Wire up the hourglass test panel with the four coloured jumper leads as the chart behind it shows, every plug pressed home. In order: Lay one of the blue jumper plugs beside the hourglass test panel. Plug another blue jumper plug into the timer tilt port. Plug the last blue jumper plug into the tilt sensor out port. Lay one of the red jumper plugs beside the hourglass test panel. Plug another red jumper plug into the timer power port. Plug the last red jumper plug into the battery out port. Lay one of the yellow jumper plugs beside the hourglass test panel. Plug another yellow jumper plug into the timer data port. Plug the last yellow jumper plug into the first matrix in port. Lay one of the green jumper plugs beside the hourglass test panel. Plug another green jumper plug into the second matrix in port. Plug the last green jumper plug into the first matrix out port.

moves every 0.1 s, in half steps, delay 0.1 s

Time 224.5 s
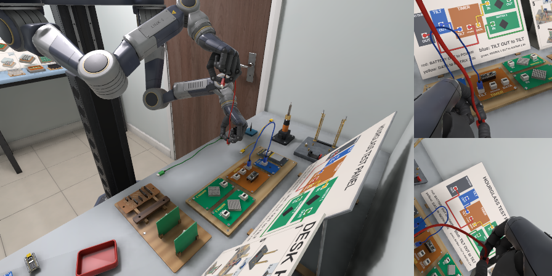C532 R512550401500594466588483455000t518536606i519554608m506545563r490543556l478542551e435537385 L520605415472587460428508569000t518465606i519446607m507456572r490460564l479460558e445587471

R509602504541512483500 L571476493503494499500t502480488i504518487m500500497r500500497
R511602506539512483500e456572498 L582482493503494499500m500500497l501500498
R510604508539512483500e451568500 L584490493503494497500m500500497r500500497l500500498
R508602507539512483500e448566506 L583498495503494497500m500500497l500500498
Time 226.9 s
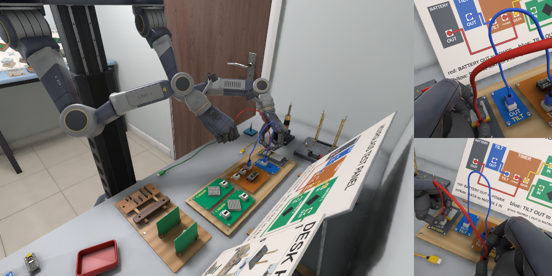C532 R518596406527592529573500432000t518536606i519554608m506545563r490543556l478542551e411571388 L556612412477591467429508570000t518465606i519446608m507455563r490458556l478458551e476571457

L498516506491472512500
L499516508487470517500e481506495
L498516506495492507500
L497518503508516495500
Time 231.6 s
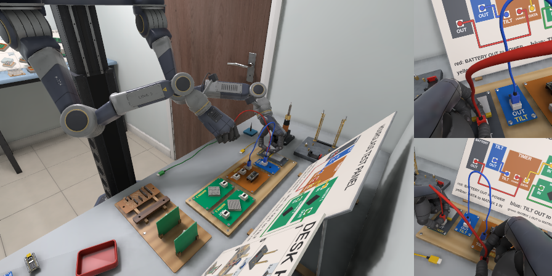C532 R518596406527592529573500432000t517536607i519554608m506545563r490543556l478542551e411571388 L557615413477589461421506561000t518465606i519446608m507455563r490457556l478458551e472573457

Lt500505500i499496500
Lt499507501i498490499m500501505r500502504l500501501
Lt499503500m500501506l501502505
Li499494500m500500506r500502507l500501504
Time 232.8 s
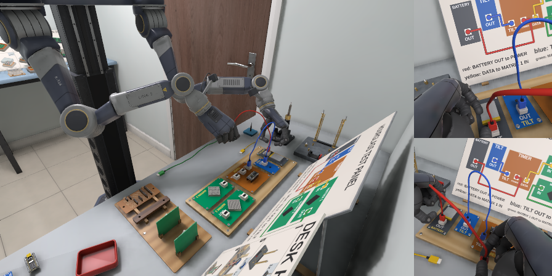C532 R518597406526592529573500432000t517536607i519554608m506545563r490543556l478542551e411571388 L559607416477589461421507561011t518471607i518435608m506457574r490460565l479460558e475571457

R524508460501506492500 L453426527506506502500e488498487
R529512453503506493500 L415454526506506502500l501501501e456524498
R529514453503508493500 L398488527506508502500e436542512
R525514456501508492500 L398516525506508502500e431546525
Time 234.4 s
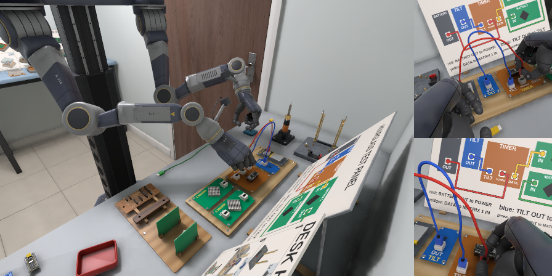C532 R531608387541587528565494424000t517536606i519554608m506545563r490543556l478542551e413570388 L533598427474592471427500568010t518471607i518435608m506457574r490459566l479461560e459580461

R497508501498498499500
R496506499498496499500
R498506499500494500500
R497508501497490503500
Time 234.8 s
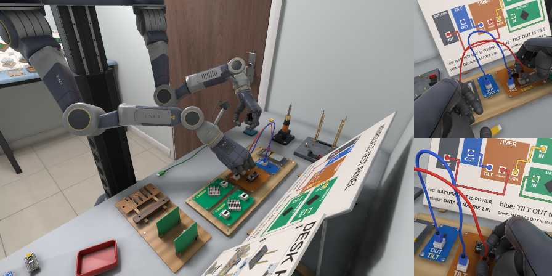C532 R531611387541587527565493424000t517536606i519554608m506545563r490543556l478542551e413570389 L533598427474592471427500568010t518471607i518435608m506457574r490459566l479461560e459580461

R497514501492488505500
R496514500494502504500
R494516500502518501500
R493516497511530494500e495512513
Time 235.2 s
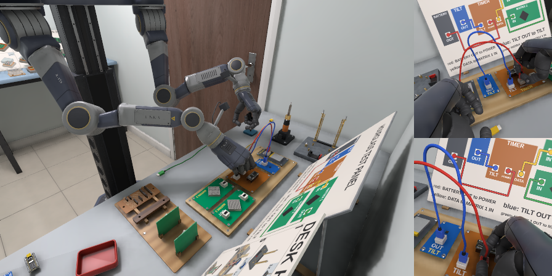C532 R531612387539588526568491427000t517536606i519554608m506545563r490543556l478542551e414569388 L533598427474592471427500568010t518471607i518435608m506457574r490459566l479461560e459580461

R491516496515530489500
R494518500506508496500
R496518500495486507500
R496518500495486509500
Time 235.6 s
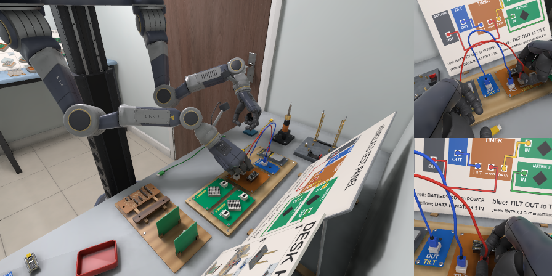C532 R531612387548584525556493418000t517536606i519554608m506545563r490543556l478542551e412572390 L533598427474592471427500568010t518471607i518435608m506457574r490459566l479461560e459580461

hold
hold
R496518500
R496520500
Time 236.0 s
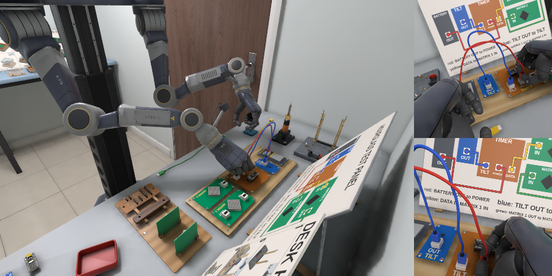C532 R531612387544586526562492422000t517536606i519554608m506545563r490543556l478542551e413571389 L533598427474592471427500568010t518471607i518435608m506457574r490459566l479461560e459580461

R494524500
R494524500
R494520500
hold
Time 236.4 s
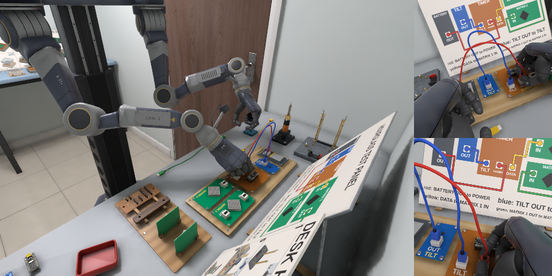C532 R531614387544586526562493422000t517536606i519554608m506545563r490543556l478542551e413571389 L533598427474592471427500568010t518471607i518435608m506457574r490459566l479461560e459580461

hold
R496512500
R496506500499502502500
R497500501499504502500
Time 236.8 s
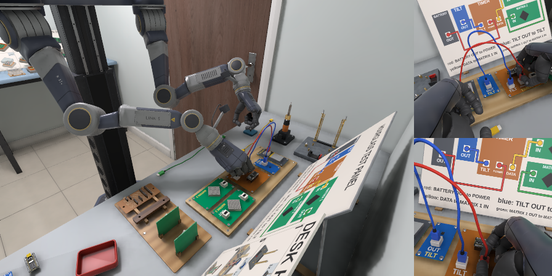C532 R531614387543586526562493422000t517536606i519554608m506545563r490543556l478542551e413571389 L533598427474592471427500568010t518471607i518435608m506457574r490459566l479461560e459580461

R497496501
R500496500500502500500
hold
R497496501
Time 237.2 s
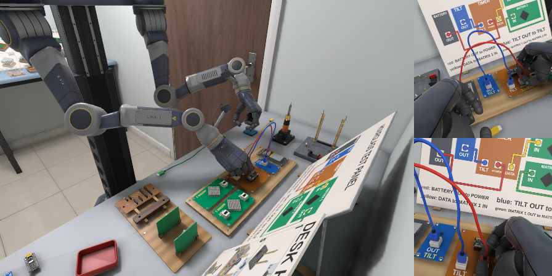C532 R531613387543587525560493420000t517536606i519554609m506545563r490543556l478542551e413571390 L533598427474592471427500568010t518471607i518435608m506457574r490459566l479461560e459580461

hold
hold
hold
Rt502519489i504481484 Le504506517
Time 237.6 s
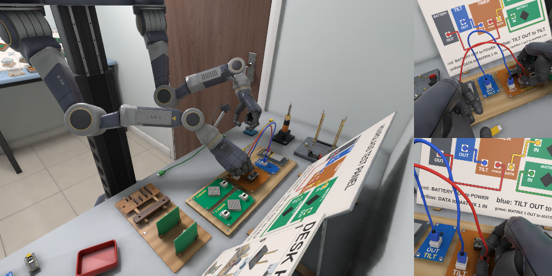C532 R531613387543587525560493420000t517536606i519554609m506545563r490543556l478542551e413571390 L533598427474592471427500568010t518471607i518435608m506457574r490459566l479461560e459580461

Le509514533
Le509514538
Le510512536
Le511512534
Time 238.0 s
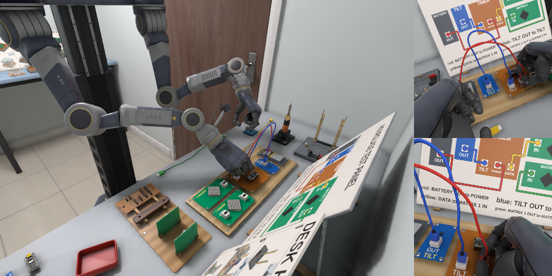C532 R531613387543587525560493420000t517536606i519554609m506545563r490543556l478542551e413571390 L533598427474592472427500568010t518471607i518435608m506457574r490459566l479461560e460583467

Le511510534
Le509508531
hold
hold
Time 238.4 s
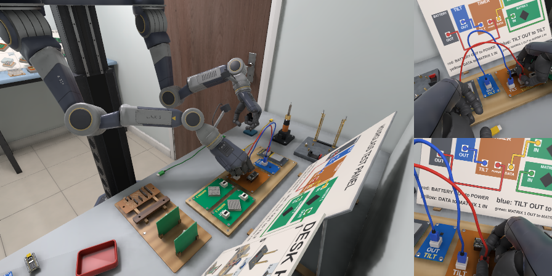C532 R531613387543587525560493420000t517536606i519554609m506545563r490543556l478542551e413571390 L533598427474592472427500568010t518471607i518435608m506457574r490459566l479461560e462585475

hold
Rt501512494i502487491 Lt500502500i500499500
Rt500502499i500498499
Rt500499500i500501500
Rt500497500i499503500
Rt501495501i500504500
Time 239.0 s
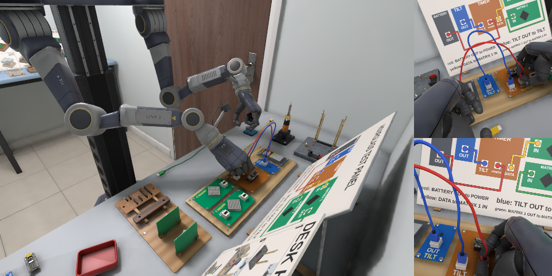C532 R531613387543586525560493420000t517535607i519555609m506545563r490543556l478542551e413571390 L533598427474592471427500568013t518473607i518434608m506457574r490459566l479461560e462585475

Rt500494500i499508499m500499502r500499501l500499501
Rt500494500i499509499m500499505r500499502
Rt500498499m500500506r500498506l500499504
Ri499503500m500500506r500499504l501499504
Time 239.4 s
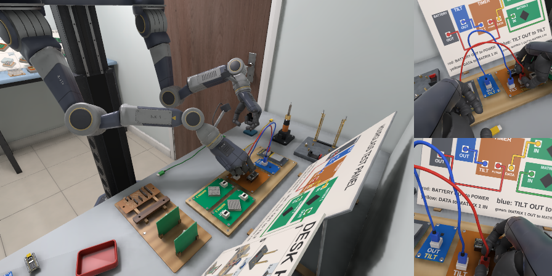C532 R531613387543587525560493420009t517529607i518562608m506544565r490542557l478541551e413571390 L533598427474592471427500568013t518473607i518434608m506457574r490459566l479461560e462585475

Rm500500506r500499507l501499506
R496494499m500499505 L503500508503500497500
R491486495r500499504l500499504 L519500529512496490500
R485474490l500500502 L536502552518494486500
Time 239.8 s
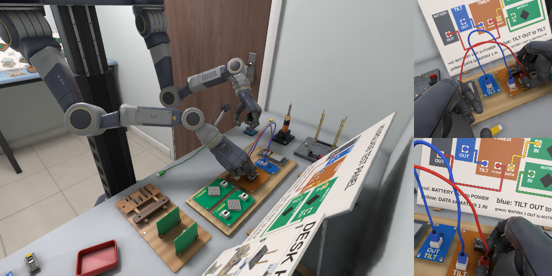C532 R531613387543587525560493420011t517529606i517565608m506544572r490541564l479539557e413571390 L534598428474593472427500568013t518473607i518434608m506457574r490459566l479461560e462585475

R477458483m500500501 L553504576522494483500
R461450485499494502500r500500501 L564508591522494483500
R435452497498482506500 L568510597522494483500
R417458511497470507500e440520473 L568510597522494483500
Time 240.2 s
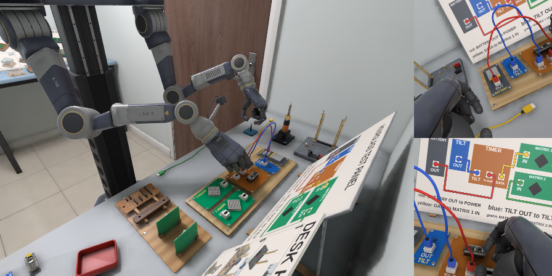C532 R526605384543587525561493421010t517529606i517565608m506543574r490540566l478539559e409572387 L546600444487598486424499565013t518473607i518434608m506457574r490459566l479461560e466584476

R409468521499466508500e436520478 L566510596522494481500
R406474526498466510500 L564512595522494481500
R405476530496466509500 L567514594522494483500
R413480531496464509500 L567518594522494483500
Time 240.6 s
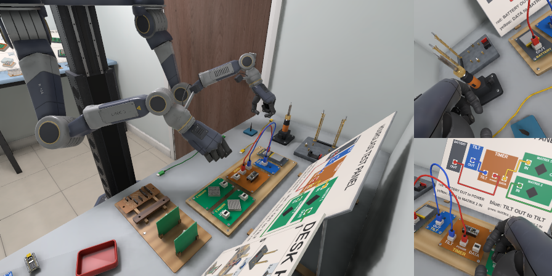C532 R506597388531590532578495437010t517529606i517565608m506543574r490540566l478539559e394578383 L562603466500600502421499561013t518473607i518434608m506457574r490459566l479461560e473582479

R431486525498464510500 L568522592522492481500
R451490518499470508500 L559528582522492481500
R476494508500484504500 L541530556522494481500
R492498503499494502500 L523526530519496484500
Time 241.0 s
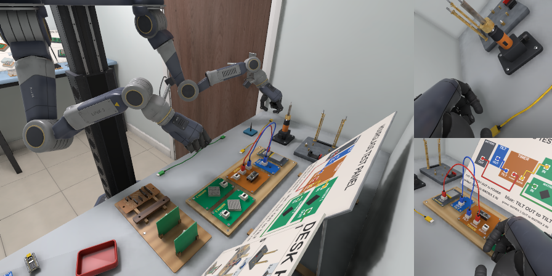C532 R490594393517592536591499458010t517529606i517565608m506543574r490540566l478539559e386580383 L577608487512597519418499557013t518473607i518434608m506457574r490459566l479461560e479580483

L506512511512498492500
hold
hold
hold
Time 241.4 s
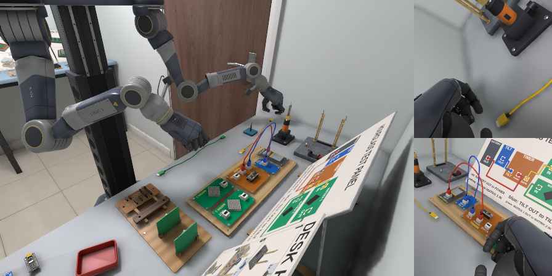C532 R490594394515592536592500461010t517529606i517565608m506543574r490540566l478539559e386580382 L580612492518594529416500555013t518473607i518434608m506457574r490459566l479461560e477581484

hold
L497512497t500497500i500502500
L494524493498502499500t500498499i500502499
L495528492498504499500t500494498i501506498m500500498r500500498l500499498
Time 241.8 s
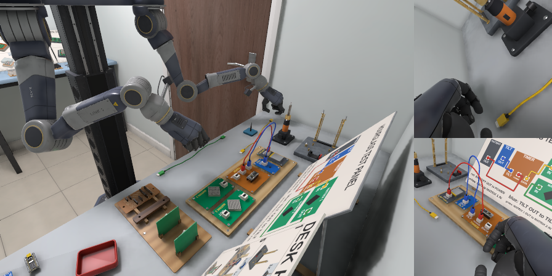C532 R490594394515592536592500461010t517529606i517565608m506543574r490540566l478539559e386580382 L580613491518594529416500555012t518473607i518434608m506457574r490459566l479461560e477582484

L496526494501506498500t500499499i500502499m501500500r499500500l500499500
L497520497t500496499i501505499m500500498r500500499l500500499
L496516499500504500500t500501501i500500501m500500501r500500501l500500501
L496514499t500497499i500503499m500500499r500500499l500500499
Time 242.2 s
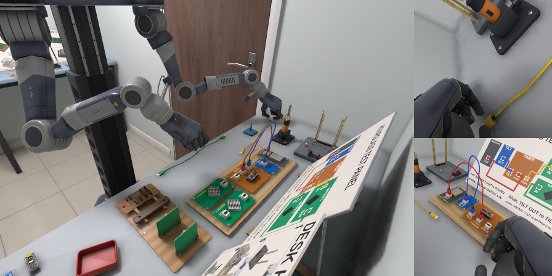C532 R490594394515592536592500461010t517529606i517565608m506543574r490540566l478539559e386580382 L580619490520594528418500558006t518469605i518438606m506457573r490460565l479460559e475583485

L496514499t500502501i499497501m500500502r500500501l500500501
L498510499
hold
hold
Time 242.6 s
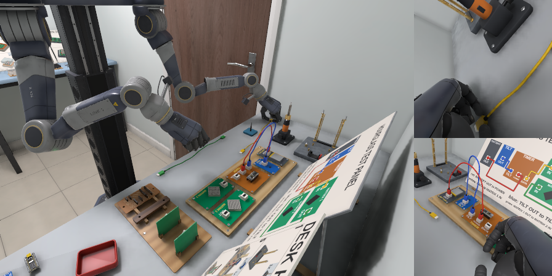C532 R490594394515592536592500461010t517529606i517565608m506543574r490540566l478539559e386580382 L580622490520594527419500559006t518469606i518438607m506457574r490460566l479461559e474583485

Li500499501
Lt500496500i500503501
Lt500495500i501504501
hold
Li501505500
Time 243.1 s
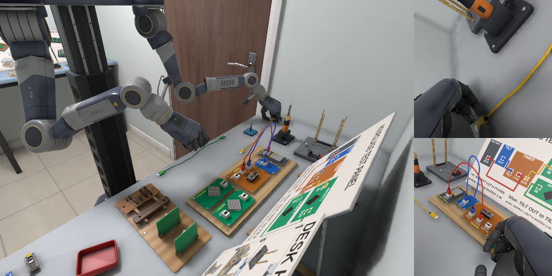C532 R490594394515592536592500461010t517529606i517565608m506543574r490540566l478539559e386580382 L580622490520594527419500559003t518466606i518439608m506457574r490460566l479461560e474583485

Lt500500499i500503499
Lt501492495i501510494m500500497r500500498l500500498
Lt502484490i503515490r500500497l501500497
Lm500500497
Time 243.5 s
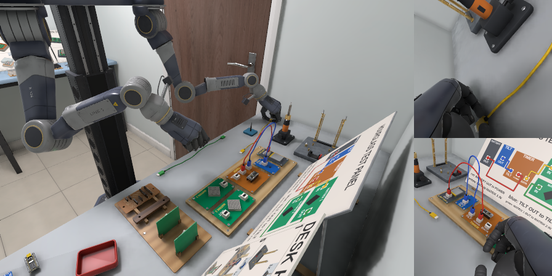C532 R490594394515592536592500461010t517529606i517565608m506543574r490540566l478539559e386580382 L580622490520594527419500559002t518466606i518442607m506457573r490460565l478461559e474583485

Lt501487494i502512494m500500497r500500497l501499497
Lt501492496i502509496m500500497r500500497
Lm500500497l500500498
Lt501490495i502510495m500500497r500500497l500500498
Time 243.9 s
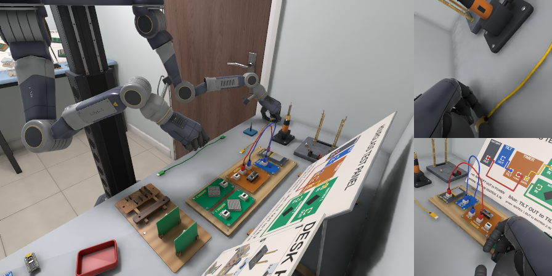C532 R490594394515592536592500461010t517529606i517565608m506543574r490540566l478539559e386580382 L580622490520594527419500559001t518466606i518442608m506457569r490460561l479460555e474583485

Lt501491495m500500497l500500498
Rt500497500i500503499 L497498501t501488493i502512493m500500497r500499497l500499498
L497488501t501486492i502514492m500500497l500499498
Ri500502500 L498474499501502498500t501490495i502510495m500500497r500499498l500499498
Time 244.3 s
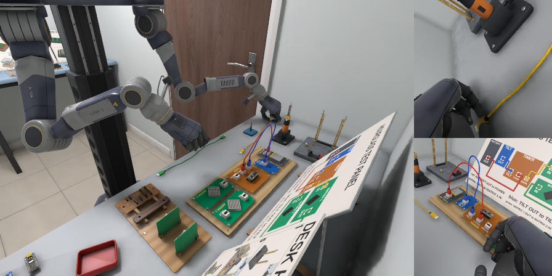C532 R490594394515592536592500461012t517528606i517567608m506544574r490540566l478539559e386580382 L580622490520594527419500559001t518465606i519442608m506457566r490459558l479460553e474583485

L497452497505508493500t500492496i499508495m500499498r499499498l500499498
L493432495507512488500t501492496
L489410489508516486500m500498499r499499499
L486392482510516485500t502490495i502509495r500498499
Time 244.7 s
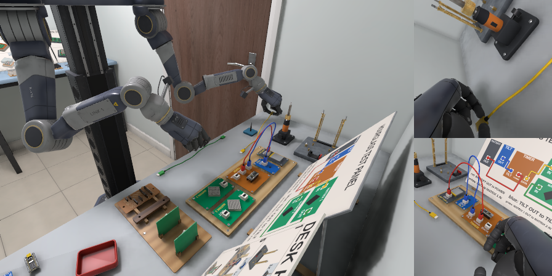C532 R490594394515592536592500461015t517526606i517568608m506544574r490540566l478539559e386580382 L579610489528591529423503564002t518466606i518442608m506456563r490458556l478458551e474583485

L480388473510516485500t501488494i502511494
R498500499 L473390464509516486500t501486493i502512493r500499500
L468394456509516486500t501485491i503514491
L462398447509516486500t502483490i504516490
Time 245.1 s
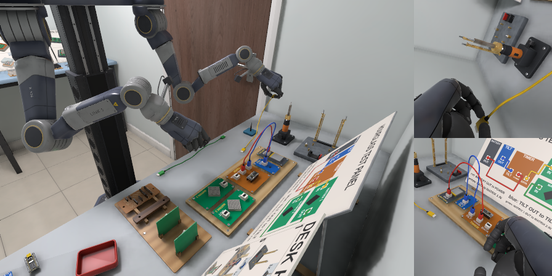C532 R490594393515592536592500461015t517526606i517568608m506544574r490540566l478539559e386580382 L575585482542585532433506574002t518465606i518442608m506455562r490457556l478458551e474583484

L457404443509516486500t502481488i504518488
L456408441509516486500e509488476
L456410436509516486500t502480488i504519488
L453412433510516485500
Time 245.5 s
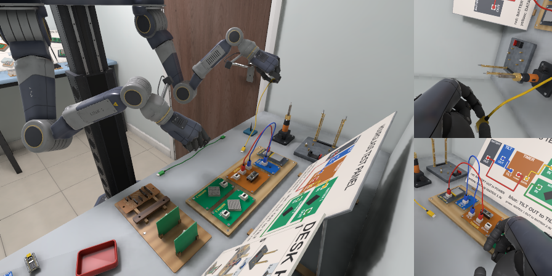C532 R490594393515592536592500461015t517526606i517568608m506544574r490540566l478539559e386580382 L567564469555577532443507582002t518465606i518442608m506455562r490457556l478458551e475581481

L449416431510516485500
L445422430509516486500t502482489i504517489
L442428427508518486500t501484490i503516490
R501498503500498500500 L437434425508518486500t501488493i502512493r500500499
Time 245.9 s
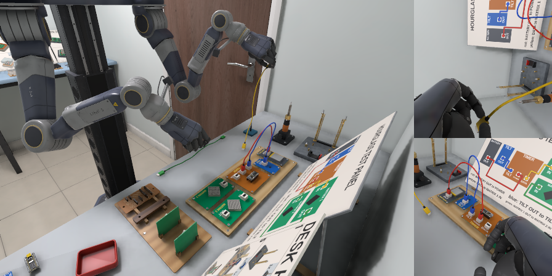C532 R490594393515592536592500461015t517526606i517568608m506544574r490540566l478539559e386580383 L556546453568567529455506589002t518465607i518442608m506455562r490457556l478458551e479578475

R519502512500484500500 L430442424509516486500t501490495i502509495
R542506520500468500500 L426448425509516486500
R560508529500460500500 L424452424509516486500
R570508535500460500500 L427458427509516486500
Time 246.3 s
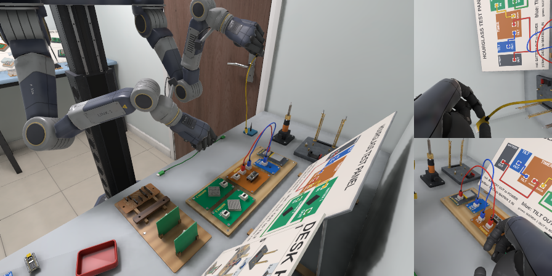C532 R496595397509592538597501477015t517526606i517568608m506544574r490540566l478539559e391576379 L541533436578557524468504595002t518466607i519442608m506455562r490457555l478458551e480574467

R573508539500462500500 L446472450510516485500
R573506539501462498500 L468484473508514486500
R564506535501460498500 L469486475505510493500
R551504530501464498500 L461482468
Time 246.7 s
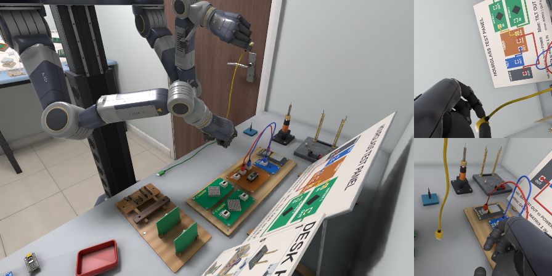C532 R512597405496592539600501507015t517526606i517568608m506544574r490540566l479539559e409565377 L531527425586547519479501598002t518466607i519442608m506455562r490457555l478458551e479572462

R528502517501478498500 L472486477t500490495
R507500505 L488494491
hold
hold
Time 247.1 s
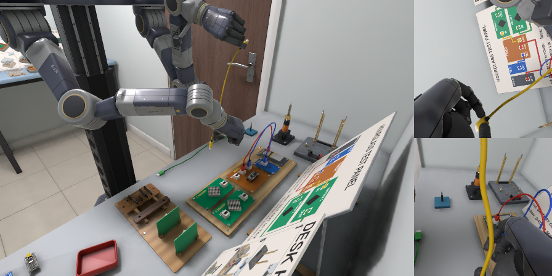C532 R517598407491592538598501521015t517526606i517568608m506544574r490540566l479539559e419559380 L527525421586547518480500598002t518466607i519442608m506455562r490457555l478458551e479569458

hold
hold
hold
R497498501 L499500502
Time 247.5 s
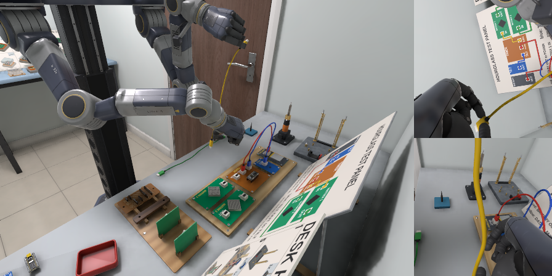C532 R517598407491592538598501521015t517526606i517568608m506544574r490540566l479539559e419559380 L527525421586547518480500598002t518465607i519442609m506455562r490457555l478458551e479569458

hold
hold
hold
hold
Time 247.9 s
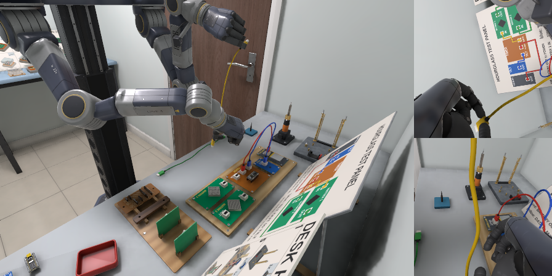C532 R517598408491592538598501521015t517526606i517568608m506544574r490540566l478539559e419559380 L527525421586547518480500598002t518465607i519442609m506455562r490457555l478458551e479570459

hold
hold
hold
hold
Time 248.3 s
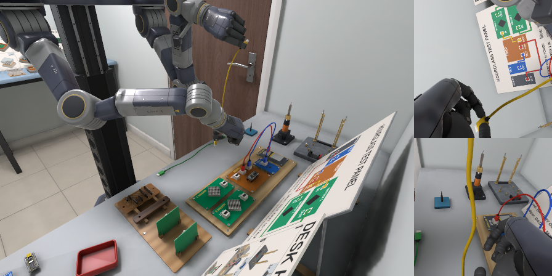C532 R517598408491592538598501521015t517526606i517568608m506544574r490540566l479539559e419559380 L527525421586547518480500598002t518465607i519442609m506455562r490457555l478458551e479570459

hold
hold
hold
hold
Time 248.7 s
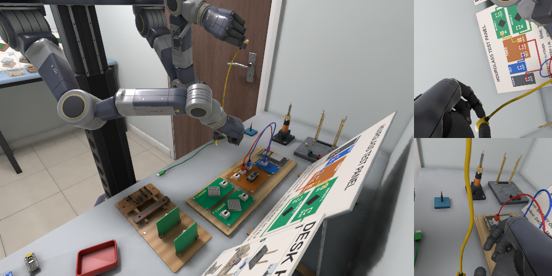C532 R517598408491592538598501521015t517526606i517568608m506544574r490540566l479539559e419559380 L527525421586547518480500598002t518465607i519442609m506455562r490457555l478458551e479570459

hold
hold
hold
hold
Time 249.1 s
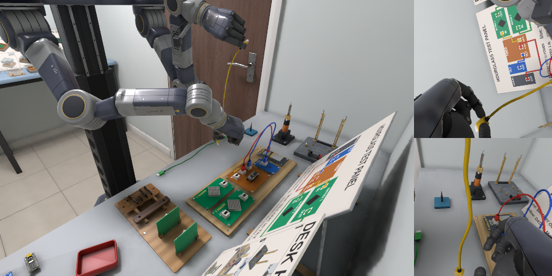C532 R517598408491592538598501521015t517526606i517568608m506544574r490540566l479539559e419559380 L527525421586547518480500598002t518465607i519442609m506455562r490457555l478458551e479570459

hold
hold
hold
hold
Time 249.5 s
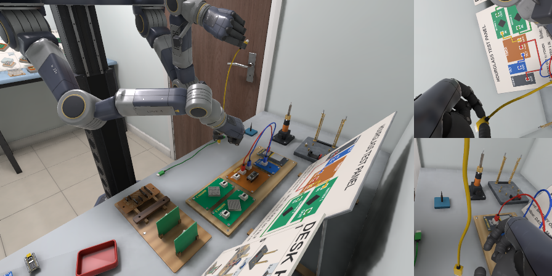C532 R517598408491592538598501521015t517526606i517568608m506544574r490540566l479539559e419559380 L527525421586547518480500598002t518465607i519442609m506455562r490457555l478458551e479570459

hold
hold
hold
hold
